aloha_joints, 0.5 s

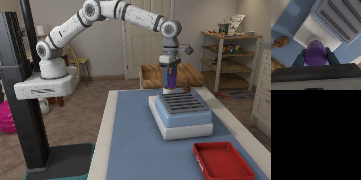R joints 33 55 53 0 71 -168, 658 -386 143, 0 0 -100, -70 -71 0, 57. Torso joints 484. Base. Camera 417 -1227 444, 9 93 -37, 99 -12 -4
[0.574, 0.967, 0.933, 0.003, 1.245, -2.939, 0.51, 0.484, 0.000, 0.000, 0.000]

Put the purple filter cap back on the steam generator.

[0.571, 0.962, 0.951, 0.003, 1.240, -2.936, 0.40, 0.483, 0.000, 0.000, 0.000]
